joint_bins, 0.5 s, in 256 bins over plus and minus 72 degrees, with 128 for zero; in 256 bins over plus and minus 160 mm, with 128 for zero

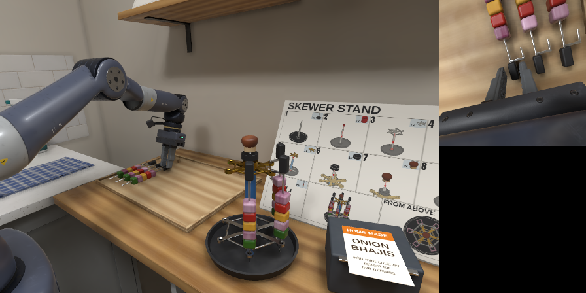R joints -18 74 28 6 96 18, 617 205 948, -34 -1 -94, 0 100 -1, 25. Torso joints 579. Base. Camera 103 -505 1272, 72 63 -30, 64 -76 -5

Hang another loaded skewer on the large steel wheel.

128 129 128 128 127 128 57 128 128 128 128
